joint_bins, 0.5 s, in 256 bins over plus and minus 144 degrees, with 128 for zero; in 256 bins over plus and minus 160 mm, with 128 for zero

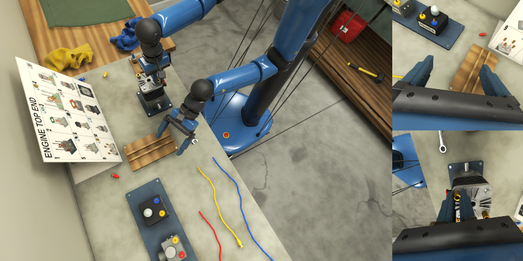R joints -46 39 62 0 -101 107, 483 196 172, 0 0 -100, 88 48 0, 14. L joints 23 -13 111 -22 -52 -152, 449 444 127, 54 55 -64, 71 -70 0, 94. Torso joints 824. Base. Camera 398 713 853, -6 -39 -92, -100 8 3

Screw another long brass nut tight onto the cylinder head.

128 128 128 128 128 128 77 128 128 128 128 128 128 255 128 128 128 128
